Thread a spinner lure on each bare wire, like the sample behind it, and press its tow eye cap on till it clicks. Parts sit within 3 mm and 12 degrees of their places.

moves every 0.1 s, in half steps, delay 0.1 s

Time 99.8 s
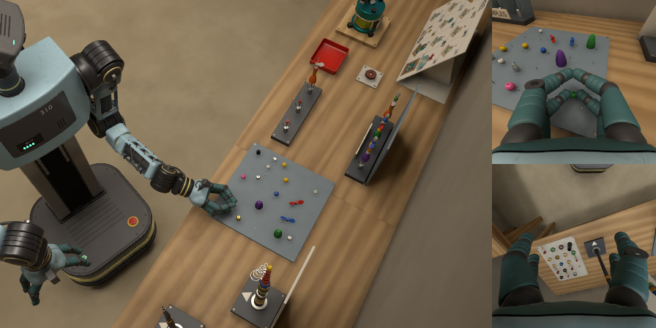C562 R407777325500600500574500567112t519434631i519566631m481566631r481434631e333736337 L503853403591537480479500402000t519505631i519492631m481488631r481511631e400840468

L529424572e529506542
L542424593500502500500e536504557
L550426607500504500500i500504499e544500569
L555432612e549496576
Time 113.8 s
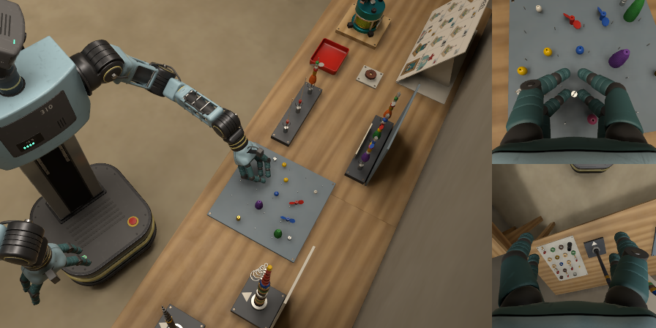C562 R407776325500600500574500567112t519434631i519566631m481566631r481434631e333735337 L528856429553574459440500420008t519512631i519488631m481488632r481513632e441827501

Lt500495500i500505500r500500499
L498496500t500495500i500505500
L498488500t500498499i500504498m500508498r500493498
L498478502t500496497i500508495m500513496r500488496
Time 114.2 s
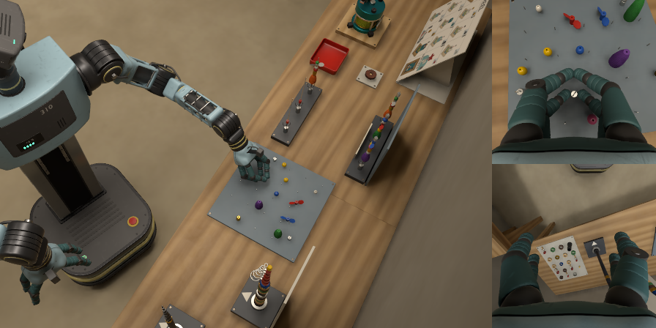C562 R407776325500600500574500567112t519434631i519566631m481566631r481434631e333735337 L528856429553574459440500420000t519506631i519492632m481487631r481514631e441827501

L499456504t500499498i500504497m500507498r500493498
L501434506i500503498
L503408515500496500500
L507390528502494500500
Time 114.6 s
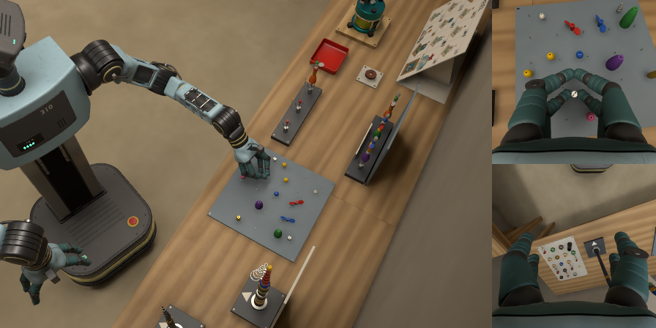C562 R407776325500600500574500567112t519434631i519566631m481566631r481434631e333735337 L528850430553574459440500420000t519507630i519494630m481489631r481513631e443826502

L512384545502490500500
L517386560500490500500
L523394575500488500500e527468521
L527404586500488500500e524466525
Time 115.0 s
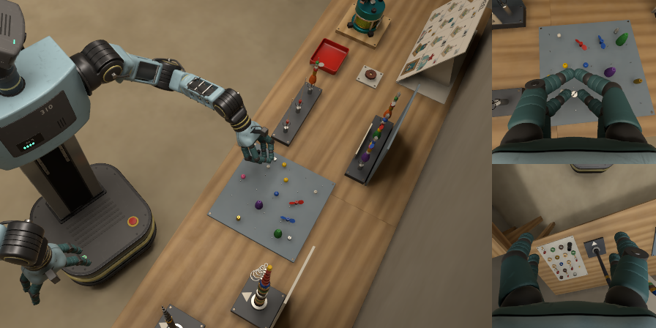C562 R407776325500600500574500567112t519434631i519566631m481566631r481434631e333735337 L530832436555574462443500418000t519507630i519494630m481489631r481513631e448822503

L529414595500488500500
L532424601500490500500
L536432606500488500500
L539440611500488498500
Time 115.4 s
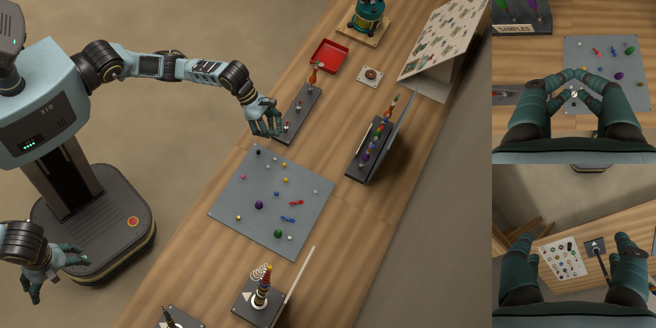C562 R407776325500600500574500567112t519434631i519566631m481566631r481434631e333735337 L535817451557574465449499414000t519507630i519494630m481489631r481513631e451817507

L540446613502488498500
L542452615502488498500
L546456616502488500500
L547464618500488500500
